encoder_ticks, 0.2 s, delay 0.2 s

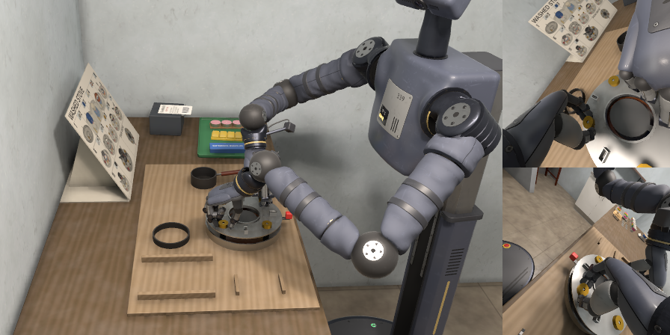R joints 43 43 -57 114 78 -68 -33, 412 -83 927, 0 0 -100, 2 100 0, 18, tips 14 31 124, 24 64 125, 6 63 124, -10 40 63, -21 40 57. L joints 44 21 -54 101 36 -74 20, 537 8 927, 0 0 -100, -78 62 0, 21, tips 15 -30 124, 24 -65 125, 6 -65 125, -10 -40 65, -21 -39 59. Torso joints 756. Base. Camera 798 1145 1732, -24 -84 -48, -97 24 5
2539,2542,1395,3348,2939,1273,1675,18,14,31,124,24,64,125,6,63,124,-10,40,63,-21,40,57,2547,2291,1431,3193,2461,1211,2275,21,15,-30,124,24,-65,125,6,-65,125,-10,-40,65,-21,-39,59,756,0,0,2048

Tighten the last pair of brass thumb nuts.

2427,2543,1433,3499,2537,1254,2253,3,16,43,121,23,56,123,6,58,123,-10,40,59,-21,41,54,2655,2290,1402,2984,2926,1229,1582,3,16,-43,120,23,-56,123,6,-58,122,-10,-40,61,-20,-39,55,757,0,0,2048
